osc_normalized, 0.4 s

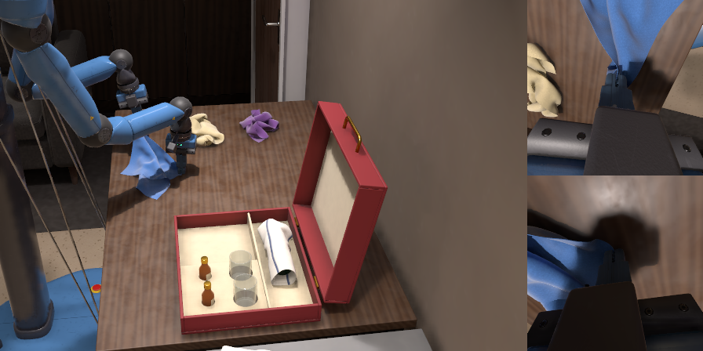R 426 86 13, -3 1 -100, 99 -17 -3, 1. L 298 227 122, 20 -4 -98, -98 1 -20, 2. Base. Camera 431 -1816 1172, 12 84 -53, 99 -13 1

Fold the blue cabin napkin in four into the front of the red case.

[0.006, -0.011, 0.050, 0.000, 0.000, 0.000, 1.00, 0.000, 0.000, 0.000, 0.000, 0.000, 0.000, 1.00, 0.000, 0.000, 0.000]
